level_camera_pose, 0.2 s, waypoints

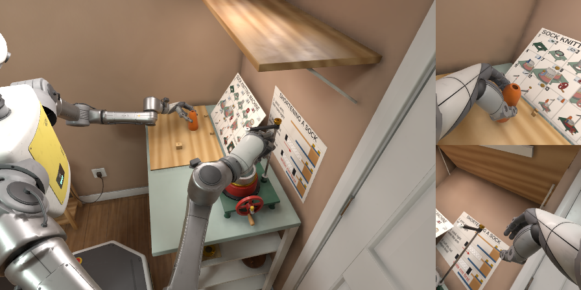R 145 494 543, 56 64 52, 47 -76 44, 35, tips 14 25 134, 25 77 135, 7 76 135, -11 44 71. L -106 816 1157, 79 57 -24, -29 0 -96, 39, tips 14 -23 134, 25 -77 135, 7 -80 135, -11 -47 60. Base. Camera 898, 3 66 75, 100 -4 0
R536623386556564552547424544035t500500500i500500500m500500500r500500500 L473704539579557476471500404039t500500500i500500500m500500500r500500500 B500500500

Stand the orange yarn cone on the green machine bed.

R536623386556564553547424544036i500499500m499500500 L474699539578558477471500404026t501486498i500506499m500508498
